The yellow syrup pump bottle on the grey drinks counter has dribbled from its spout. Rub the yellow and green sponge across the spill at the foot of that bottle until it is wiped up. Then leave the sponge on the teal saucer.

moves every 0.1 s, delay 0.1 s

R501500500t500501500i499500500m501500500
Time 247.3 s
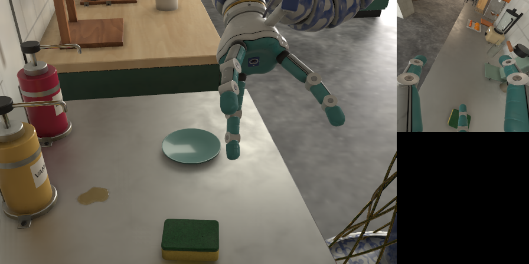C534 R514565352510553416401515497142t500418647i571541647m429541647e543560456

R501508502504499506500t500512500i490494500m510494500
R500518504510496516500
R499527506515494525500t500510499i491495499m509495499
R499531507518492529500t500507499i491495499m509495499
R498532508520491529500t500506500i496498500m504498500
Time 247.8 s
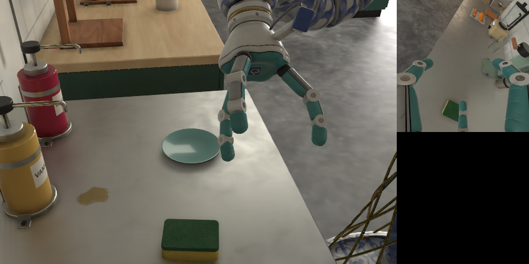C534 R513572353503564423400497493121t500431647i559534647m441534647e544559456

R498532508522489528500t500505500i496498500m504498500
R497532507523488527500t500499501i493496501m507496501
R497532507524487526500t500509502i480488500m520488500
R497533507525487524500t500501500i498499500m502499500
R496533507526486523500t500513499i490494499m510494499
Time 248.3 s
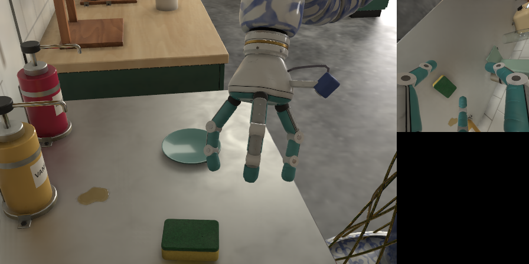C534 R511587358485583446412464470092t500440648i544525647m456525647e547555452

R495533506527486521500t500497498i510506499m490506499
R493532505527486519500t500496499
R492530504527486517500
R491530504528486515500
R490530504528486513500
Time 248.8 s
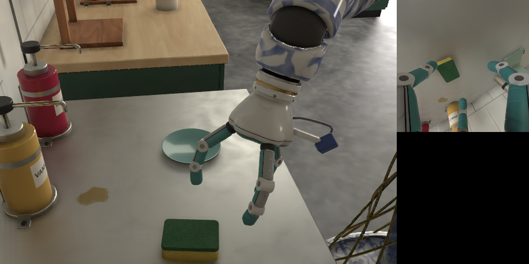C534 R508601361469592475433460438106t500438646i553530646m447530646e553551440

R490530503528486511500
R491526503525487510500
R496517501518491507500e524500464
R500510502
hold
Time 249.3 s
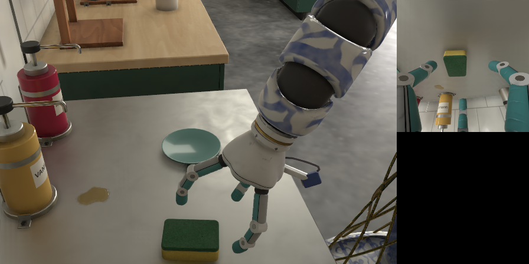C534 R503612363459591500451478416107t500438646i553531646m447531646e564548421

hold
hold
hold
hold
R501498501
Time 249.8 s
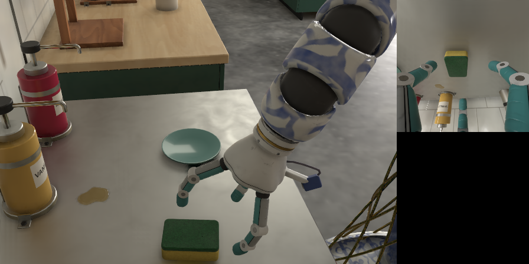C534 R503613363458591502451479415107t500438646i553531646m447531646e565549419

R502498501
hold
hold
hold
R492502507
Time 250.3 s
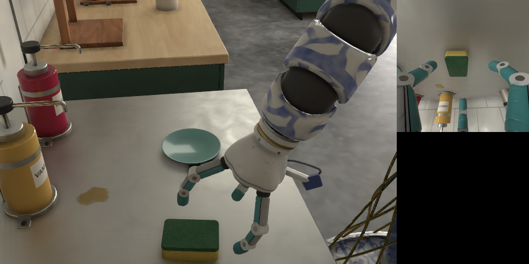C534 R503612363458591502451479415107t500438646i553531646m447531646e565549420

R482507513
R473516515
R471523512
R475528507
R482529504t500509500i494496500m506496500
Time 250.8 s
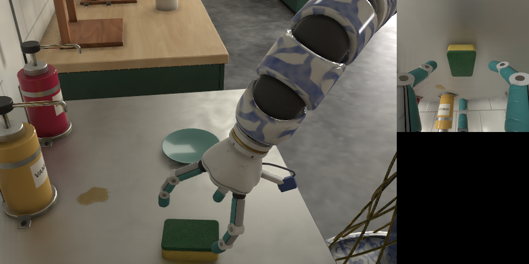C534 R494618367458591502451479415108t500438646i553531646m447531646e562550421

R489526502t500516500i489493500m511493500
R494522502t500513500i489493500m511493500
R498514500t500506500i489494500m511494500
R500508500i489494500m511494500
R501503500t500502500i489494500m511494500
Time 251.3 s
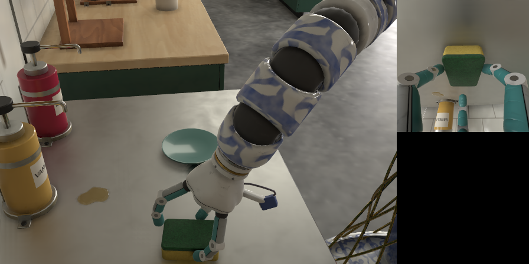C534 R490628368458591502451479415077t500452646i540523646m460523646e561551417

Rt500511500i490494500m510494500
R501501500t500512500i496498500m504498500
R501501500t500512500i496497500m503498500
Rt500502499i495496499m504498499
R501501500t500502499i493494499m506497499
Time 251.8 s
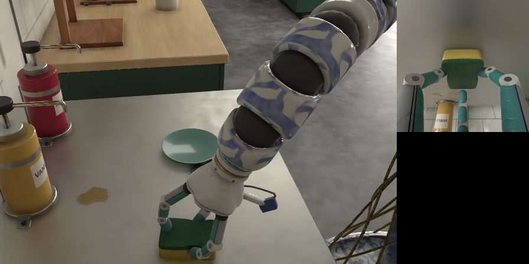C534 R490629368458591502451479415057t500462647i532520647m470517646e561552417

Rt500502499m506497499
R500501500
hold
Rt500504500i496496499
hold
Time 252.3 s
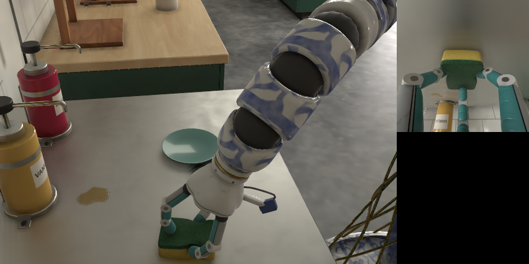C534 R490629368458591502451479415051t500460646i528518646m476514645e562552417

Ri496496499m501499500
R501500501t500504499
Ri496496499m501499500
R500498501
R499493502i496495499
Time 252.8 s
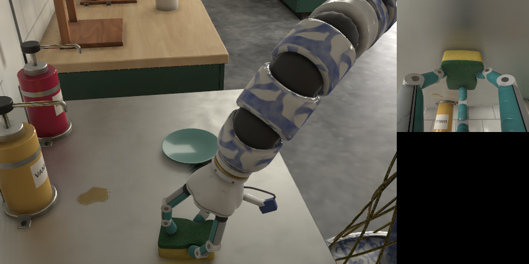C534 R490629368458591502451479415048t500462646i527518646m477513645e562552417

R496486503500499500500
R494480505500498500500
R488477509500495500500t500504500i496496499
R482478516500491500500m501500500
R473480523500487501500
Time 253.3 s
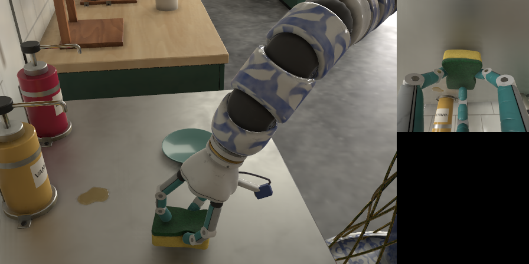C534 R487623370458591500454479414047t500462647i526517646m478513645e559551420

R467485529500484501500i496495499m501499500
R463491534500483500500t500505499m501499500
R461494535499483501500
R461498536499483501500t500504499i497496499
R461500536499482502500i498496499m499501500
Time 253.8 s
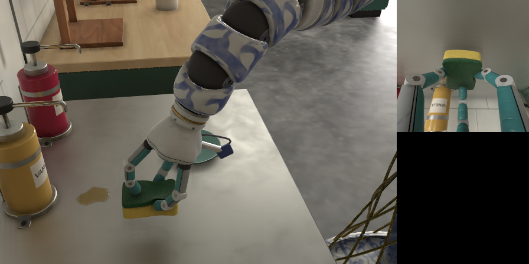C534 R472618382458590491475479406045t500463647i525517647m479512645e547553437

R460501534499482502500t500503500m499501501
R459502532499482502500t500502500i499497500m498501501
R460506528499484502500e477498524
R460510522498485503500e478495513
R464513515499488503500e482495502
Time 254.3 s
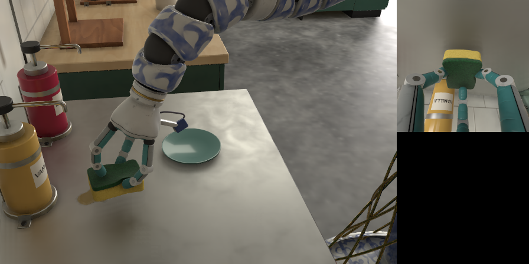C534 R455619396460589479500477403048t500462647i526518647m477513646e535554453

R470514508
R478513502
R484511499
R490508499
hold
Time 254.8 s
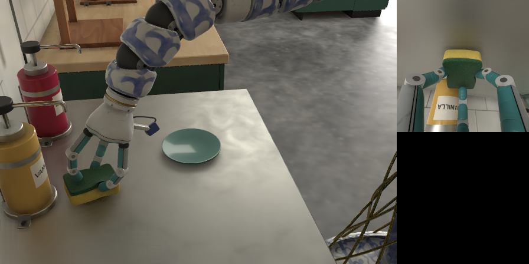C534 R443625399460588475509477403048t500462647i526518647m477513646e529551450

Rm499501500
R501500500
hold
hold
hold
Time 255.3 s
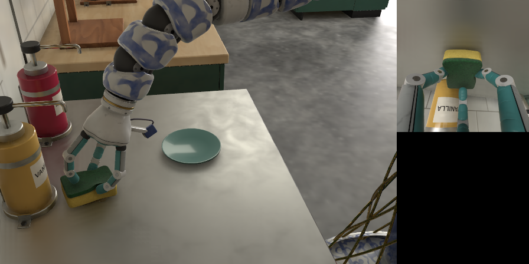C534 R442626399460588475509477403049t500462647i526518647m476514646e528550448

hold
R501499499
hold
hold
hold
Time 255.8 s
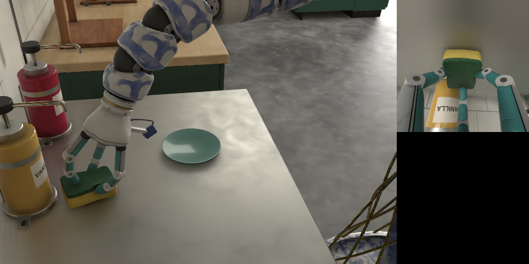C534 R442626398460588475509477403049t500462647i526518647m476514646e528550448

R502502499
R503506498
R503508498499501499500
R503507498
R502505500
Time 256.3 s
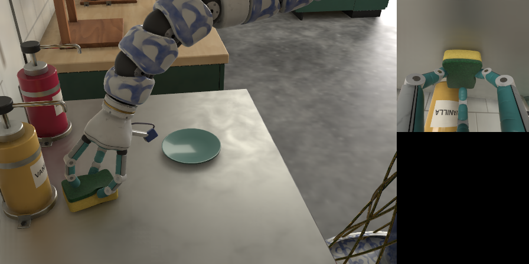C534 R443628398460588475508476403049t500462647i526518647m476514646e528551447

R501505501500500500500
R498504506i498496499
R496503509
R495502509i499496499
hold
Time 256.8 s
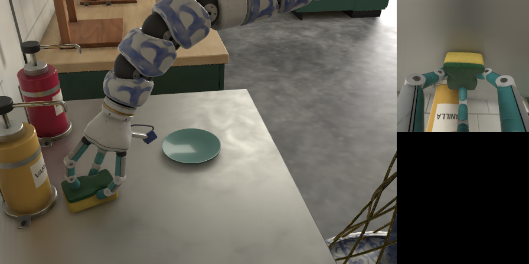C534 R442630399460588475508476403049t500463647i526519647m476514646e527551447

R500501497
R505501489
R509500483e505492482
R513500481e508495483
R513499485t500504499i497495499m501499500e509499490
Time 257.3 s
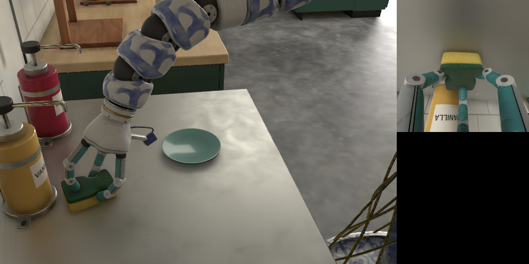C534 R443630397460588475508476403049t500462647i526518647m476514646e527550446

R511499493t500505499i496495499m503498500e507505499
R503499505m503498499
R496500515m502499499
R489501522t500503499i499496499m500500499
R486501524m499501500
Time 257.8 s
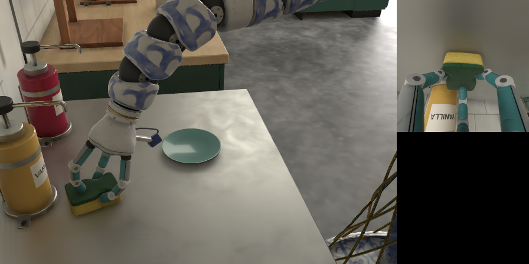C534 R444630397460588475508476403045t500464647i524518647m479512645e529551446

R488501518
R493500508m499501501
R501500493m500500501
R507500481t500503500i497494499m501499500
R513500473i496494499
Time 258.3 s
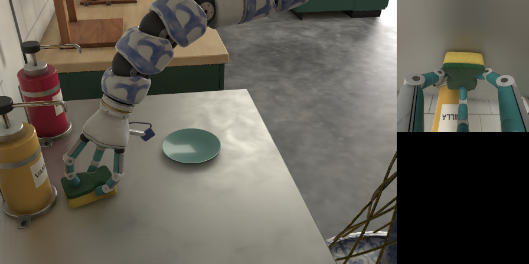C534 R441630401460588475508476403047t500463646i526518647m478513646e526551449

R517500470e510494475
R517500478i498496499e511498484
R514499490m500501500
R504499508t500503500i500497500
R494499522m500501500
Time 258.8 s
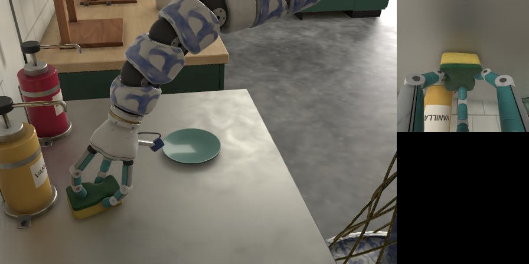C534 R446630393460588475508476403046t500463647i524517646m477513646e530550442

R484501531
R480501532m499500500
R484501522
R492500509
R501500491
